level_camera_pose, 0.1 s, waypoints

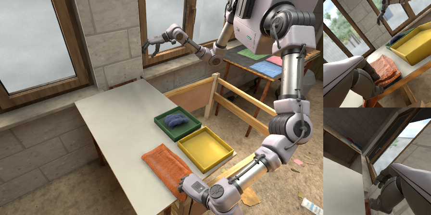R -86 477 1137, -42 91 -4, -89 -42 -19, 36, tips 15 21 124, 23 72 125, 5 72 125, -13 73 121, -33 73 110. L 107 737 386, -25 91 32, 56 41 -72, 4, tips 15 -33 125, 21 -52 126, 5 -53 126, -11 -48 122, -29 -52 109. Base. Camera 759, 0 63 78, 100 0 0
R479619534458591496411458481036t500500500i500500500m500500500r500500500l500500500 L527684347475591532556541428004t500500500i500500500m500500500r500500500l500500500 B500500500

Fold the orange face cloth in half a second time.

R479619534458591496411458480036i500500501l500499501 L524675351484597520559526424000t504465484i498519491m500510495l501503500
